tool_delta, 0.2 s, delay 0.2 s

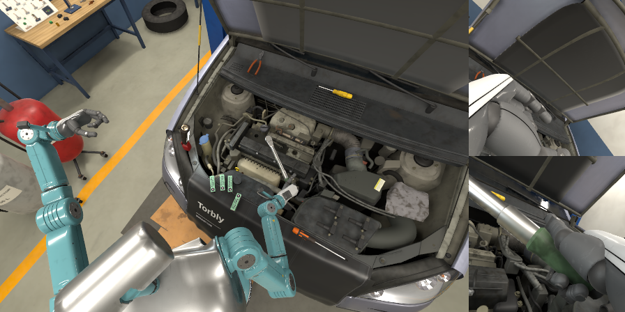R 217 1068 391, 29 81 50, 84 -47 28, 0, tips 65 100 72, 22 37 74, 5 33 65. L -470 546 417, 91 1 -42, -42 0 -91, 25, tips 15 -19 124, 15 -74 125, 6 -43 74. Base. Camera 2006, -6 88 48, 100 7 0

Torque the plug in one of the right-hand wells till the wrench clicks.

R500488499498491499500t499496508i500500492m500505490 L499501497500500500501t500501500i500501500m500500499 B500500500
